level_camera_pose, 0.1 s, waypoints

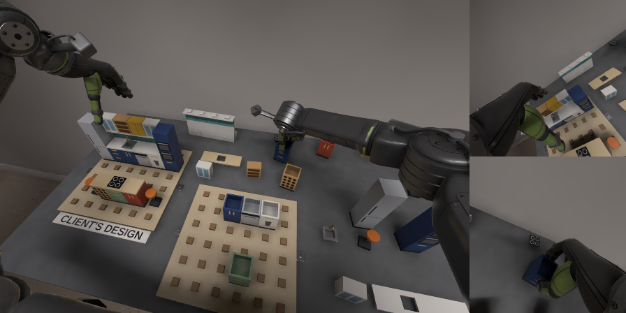R 178 505 521, 0 100 0, 50 0 87, 43, tips 15 17 124, 23 75 125, 6 75 125, -9 41 57, -21 41 52. L -295 283 431, 0 100 -1, -19 -1 -98, 96, tips 15 12 123, 21 -106 124, 4 -106 125, -13 -107 122, -28 -104 102. Base. Head 12 47. Camera 579, 0 73 68, 100 0 0
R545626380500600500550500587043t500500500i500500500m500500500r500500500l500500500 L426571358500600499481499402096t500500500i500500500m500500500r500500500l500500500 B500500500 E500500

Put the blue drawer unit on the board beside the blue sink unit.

R544612379499600500550501587028t501519496i499490498m500490497r500500499 E498500
